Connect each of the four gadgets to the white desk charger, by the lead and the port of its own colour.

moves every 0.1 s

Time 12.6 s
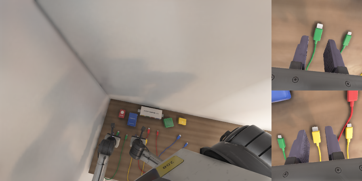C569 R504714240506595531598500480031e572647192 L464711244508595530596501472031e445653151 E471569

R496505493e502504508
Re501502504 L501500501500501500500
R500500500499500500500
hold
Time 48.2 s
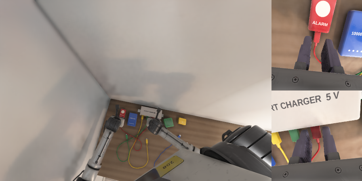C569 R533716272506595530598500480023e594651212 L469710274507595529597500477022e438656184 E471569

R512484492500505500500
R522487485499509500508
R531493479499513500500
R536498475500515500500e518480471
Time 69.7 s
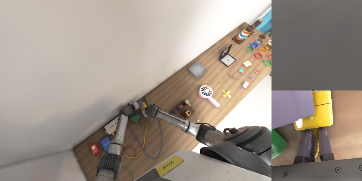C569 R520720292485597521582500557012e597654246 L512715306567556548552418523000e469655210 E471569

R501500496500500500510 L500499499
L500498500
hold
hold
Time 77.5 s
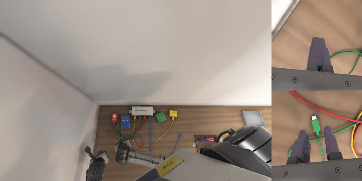C569 R477714234489596525591500541028e561655209 L443704217482594529586500552000e453640125 E471569

R496507507
R495512509500499500500
R496515507500499500500e495503512
R498514504
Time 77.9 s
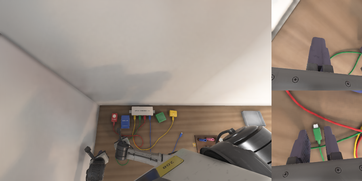C569 R475719237488596525590500543028e559656213 L443704217482594529586500552000e453640125 E471569

R501510500
R502505496
R503503494
R503501495
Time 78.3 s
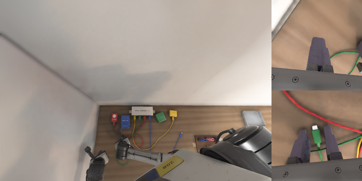C569 R475722236488596525590500543028e559656213 L443704217482594529586500552000e453640125 E471569

R502500496
hold
hold
R500500500500499500472
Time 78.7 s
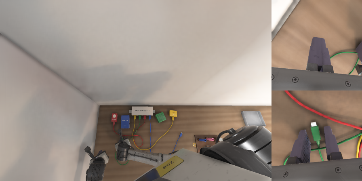C569 R476722235488596525590500543028e560656212 L443704217482594529586500552000e453640125 E471569

hold
hold
hold
hold
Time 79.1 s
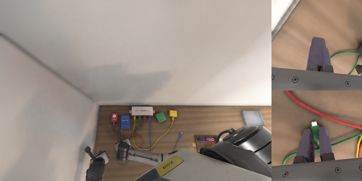C569 R476722235488596525590500544012e560656213 L443704217482594529586500552000e453640125 E471569

hold
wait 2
R498498503
R497495507 L500500501
R497489512 L505500506500501499500
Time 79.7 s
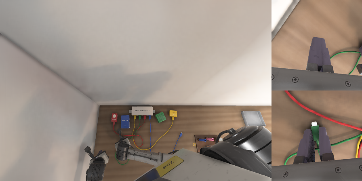C569 R475721236488596525590500544012e559656213 L443704217482594529586500552000e453640125 E471569

R500484515 L511500513500502498500
R510482515 L520501524499504496500
R523482511500498500500 L528501533499505494500
R537486505500496500500 L534500538499506493500
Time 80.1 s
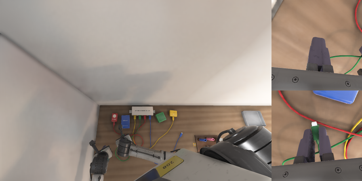C569 R479714241488596525589500545012e564657214 L450705226489595529588496547000e455645133 E471569

R545490501500495500500 L536500540499506493500
R549493499501496500500e552495502 L535500540499506493500
R550494499501496500500 L535500540499507492500
R551495500500496500500 L535500541499507492500
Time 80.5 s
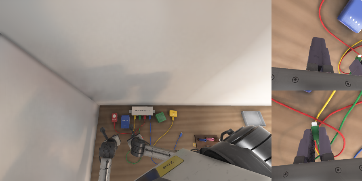C569 R499710242486596524586500550012e585655215 L465705243501596528591487539000e460654149 E471569

R550496501500496500500 L535500540499506493500
R548497502500496500500 L533499538499506493500
R545497502500497499500 L530499535499506493500
R534497501500498500500 L523500527499505495500
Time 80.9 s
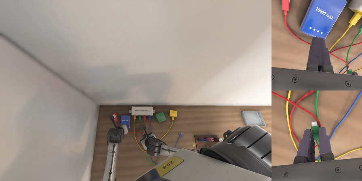C569 R520708242484596523583500555012e606648217 L479705260514596526593478531000e465658166 E471569

R522498501500499500500e522490507 L515500518500503497500
R510500500500499500500 L507500508
hold
R500500499
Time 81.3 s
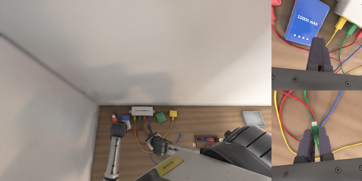C569 R526708243484596523582500557012e612645219 L483705265517595525593476528000e466659172 E471569

L500500499
hold
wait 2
B500500499
B500500493
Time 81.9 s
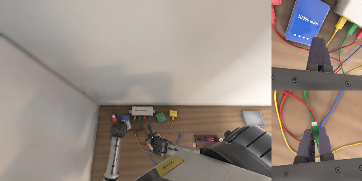C569 R526708242484596523583500556012e612645219 L483705264517595525593476528000e466659171 E471569

B501500482
B501500469
B501499456
B501499444
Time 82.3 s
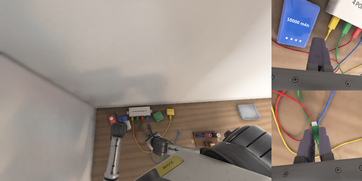C569 R526708242484596523583500556012e612645219 L483705264517595525593476529000e467659171 E471569

B502499435
B502499429
B502500424
B502500423
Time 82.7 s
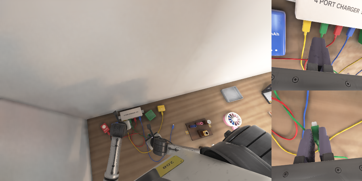C569 R526708243484596523583500556012e612645218 L483705265517595526593476529000e466659171 E471569

B502499423
B502499425
B502500429
B502500437
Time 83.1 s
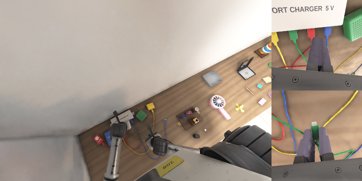C569 R526708243484596523583500556012e612645219 L483705265517595525593476529000e466659171 E471569

B502500447
B501500458
B501500470
B500500483
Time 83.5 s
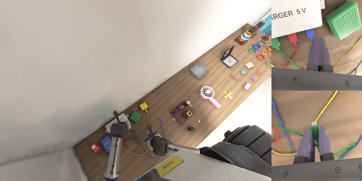C569 R526708242484596523583500556012e612645219 L483705264517595525593476529000e466659171 E471569

hold
hold
hold
hold
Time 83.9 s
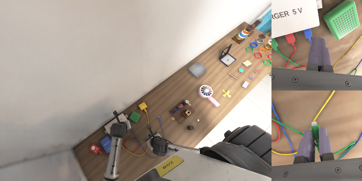C569 R526708242484596523583500556012e612645219 L483705264517595525593476529000e466659171 E471569

hold
hold
R499501504500498500500 L504501505500501499500
R498502510500495500500 L509502512499502497500
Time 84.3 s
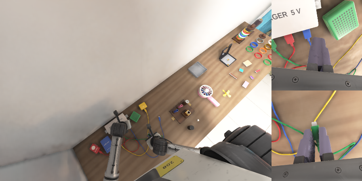C569 R525708243484596523581500558012e612645219 L484705266518595525593475528000e467659172 E471569

R497504519500490500500 L515502524499504495500
R495506525500487500500 L520503531499506494500
R494508528500485500500 L523504534499507493500
R493508529500484500500 L522505532499507492500
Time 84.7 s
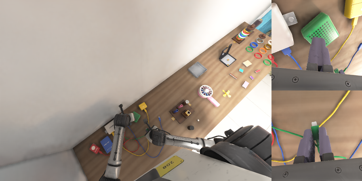C569 R523711254480596519569500573012e611648231 L493707278529593521592467520000e469659185 E471569

R494508529500484500500 L515506522499505494500
R493509528500485500500 L508508512
R490511524500488500500 L504513505500501499500
R487513520500491500500 L504516504500501499500
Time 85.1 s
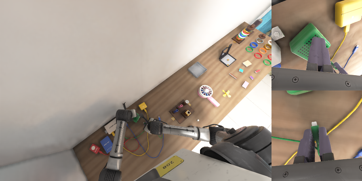C569 R520715265476596515553500585012e609649245 L496711284534592520591463517000e470659194 E471569

R486512515 L502516501500501499500
R486509511 L501514497
R489505506 L500511495
R493503503 L500513493499500500500
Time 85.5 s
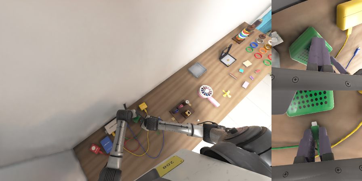C569 R514719269476596515551500586012e603651249 L497714284535591520591461516000e470659195 E471569

L500514493
hold
R501500498
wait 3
R501499497
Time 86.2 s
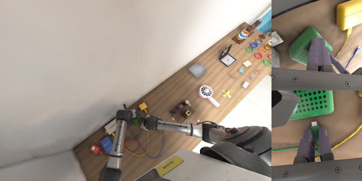C569 R514719270476596515551500586012e602652249 L497714284536591519591461516000e470659195 E471569

R502499496
hold
hold
R500500498
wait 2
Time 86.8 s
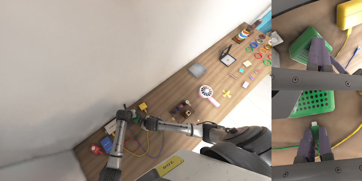C569 R514719269476596515551500586012e603652248 L497714284536591519591461516000e470659195 E471569

R498501499
R496501500500499501500 L500514492
R494501501
R493500502
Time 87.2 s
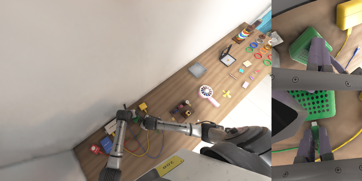C569 R512719270475596515550500586012e601652249 L497714284536591519591461516000e470659194 E471569

R491500503 L500515492
R490499504 L501515491
R488498506
R485498508501500502500 L502515490
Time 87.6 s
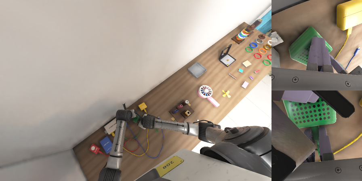C569 R510719271477596513550500587012e598653250 L496714284535591520591461516000e469659194 E471569

R484498507 L503515490
R486498507
hold
hold
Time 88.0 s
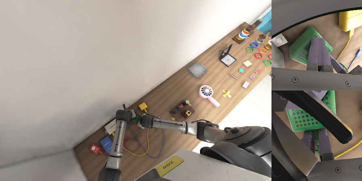C569 R508719272477596513550500587012e596654251 L495714284534592521591463516000e469659194 E471569

hold
hold
R496498503 L507514490
R498499501 L504512492
R499500500 L501511493
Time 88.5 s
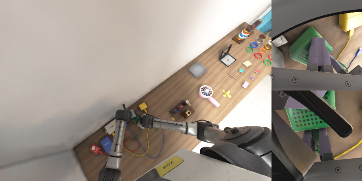C569 R508719272476596514550500586012e597654251 L495714284534592520591462516000e469659194 E471569

R501500498 L498509495
hold
hold
L499503497
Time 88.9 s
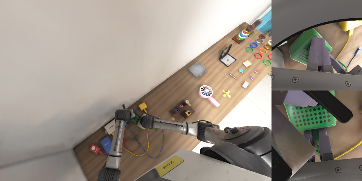C569 R508719272475596515550500586012e597654250 L495714284536591519591461517000e469659195 E471569

R502500498500500500510 L499498499
L500497501
hold
hold
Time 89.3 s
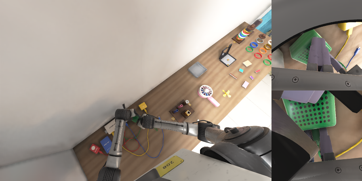C569 R508719272475596515550500586019e597653250 L495713284535592519591462517000e469659195 E471569

R499500500
hold
R500499500 L500500500
R501495500 L500496500
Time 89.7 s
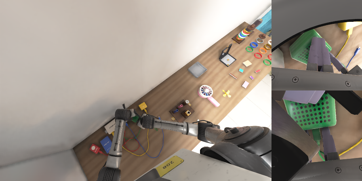C569 R508718272475596515550500586022e597653250 L495713284535592519591462517000e469659195 E471569

R502488500e505497504 L500490499
R505479499500501500500e509496504 L499483496
R508473499500502500506 L499479493
R513477498500506500500 L499478488
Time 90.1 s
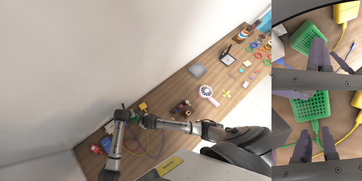C569 R511709271475596515552500585023e601652251 L494705282535592519591462517000e468659193 E471569

R517484499499510500500 L499479485
R520492500499514499500 L498484486
R520497501499516499500 L498490491
R519498501499517500500 L500496496
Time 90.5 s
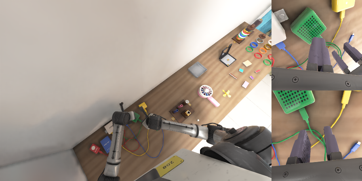C569 R519706271479596519569501573028e607650246 L494699277535592519591462517000e468659188 E471569

R520499501499517500500
R521499501500517499500
R520499502500517499500 L500500500
R520500501499517499500
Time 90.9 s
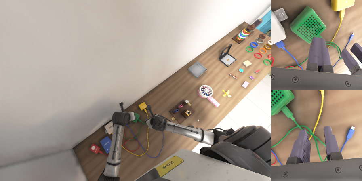C569 R527705272485596522585501553028e611648239 L494699277535592519591462517000e468659187 E471569

R521502501499517499500
R522506500499517500500
R522509500499517500500e507495486
R523512500499517499500e506495486
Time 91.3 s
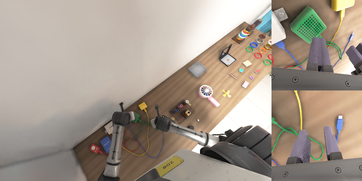C569 R537708272492597523595501530028e614646232 L494699277535592519591462517000e468659187 E471569

R523514501500517499500e504496485
R522515500500516499500
R520513500499515500500
R515510500499512500500
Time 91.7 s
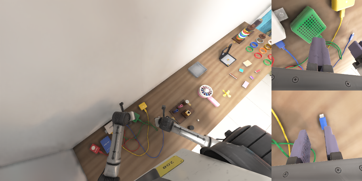C569 R546713273498597524600501507028e616644226 L494699277535592519591462517000e468659187 E471569

R511507500500508499500
hold
R501501500500501500500
hold
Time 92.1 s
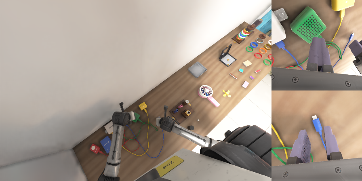C569 R548715273499597524600500502028e616644224 L494699277535592519591462517000e468659187 E471569

R500500500
hold
hold
R499500501
R499500502
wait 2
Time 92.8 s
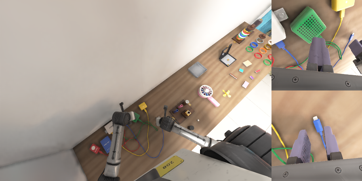C569 R547715273499597524600500502028e616644224 L494699277535592519591462517000e468659187 E471569

hold
R500501500500497500500
R501503500500494500500
R502507501500492500500
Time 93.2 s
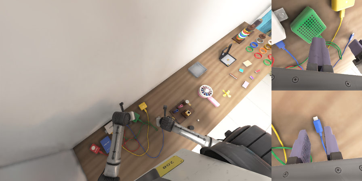C569 R548716273498597524600500508028e616644225 L494699277535592519591462517000e468659187 E471569

R503510501500491500500
R502513501500492500500
R501514500500495500500
R500511500
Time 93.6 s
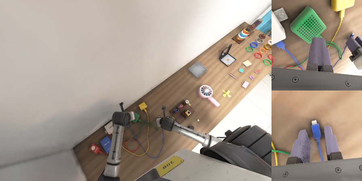C569 R548721273496597524598500518028e617644228 L494699277535592519591462517000e468659187 E471569

R500507500
hold
hold
R500500500500500500472
hold
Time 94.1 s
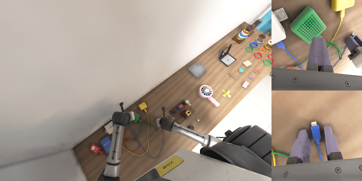C569 R548722273496597524598500518028e617644229 L494699277535592519591462517000e468659187 E471569

hold
hold
hold
hold
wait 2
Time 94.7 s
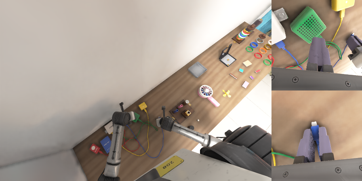C569 R548722273496597524598500518012e617644229 L494699277535592519591462517000e468659187 E471569

R500495500
R500489500
R501481496
R502476491
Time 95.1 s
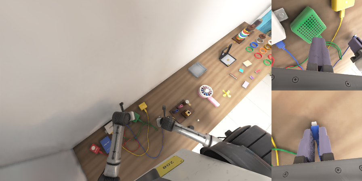C569 R548718273496597524598500518012e618643228 L494699277535592519591462517000e468659187 E471569

R504474481e514488491
R504477472
R500482464
R495488460
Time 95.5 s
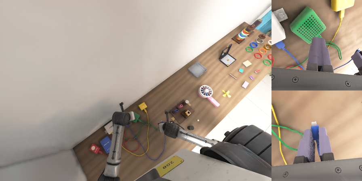C569 R550708262496597523598500518012e623638221 L494699277535592519591462517000e468659187 E471569

R488493461
R485497464
R486499472
R491500481
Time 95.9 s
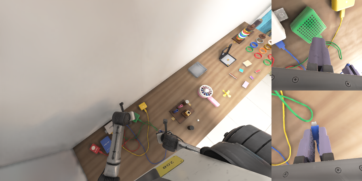C569 R544706247496597524598500518012e620637210 L494699277535592519591462517000e468659187 E471569

R496500491
hold
R500500500
hold
B500500501
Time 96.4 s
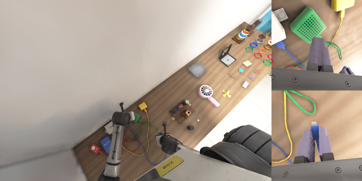C569 R543706245496597524598500518012e619637208 L494699277535592519591462517000e468659187 E471569

B500500507
B499500518
B499500531
B499500544
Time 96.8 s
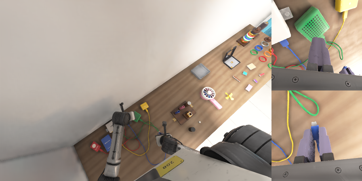C569 R544706245496597524598500518012e619637208 L494699277535592519591462517000e468659187 E471569

B499500555
B498500563
B498500570
B497500576
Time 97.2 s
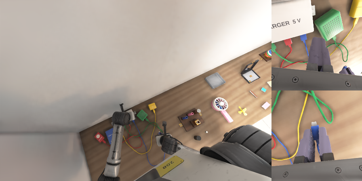C569 R543706245496597524598500518012e619637208 L494699277535592519591462517000e468659187 E471569

B497500578
B498500578
B498500575
B498501570
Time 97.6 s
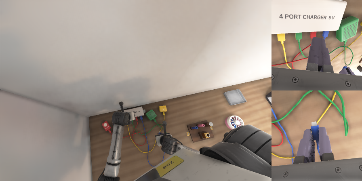C569 R543706245496597524598500518012e619637208 L494699277535592519591462517000e468659187 E471569

B498501563
B499500553
B499500543
B499501531
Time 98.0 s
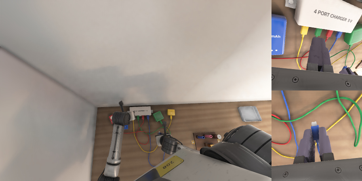C569 R544706245496597524598500518012e619637208 L494699277535592519591462517000e468659187 E471569

B500501519
hold
hold
hold
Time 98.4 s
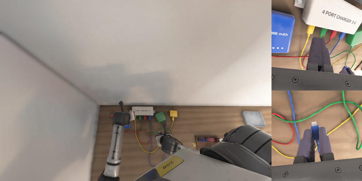C569 R544706245496597524598500518012e619637208 L494699277535592519591462517000e468659187 E471569

hold
hold
hold
R493501499 L499501500500502499500
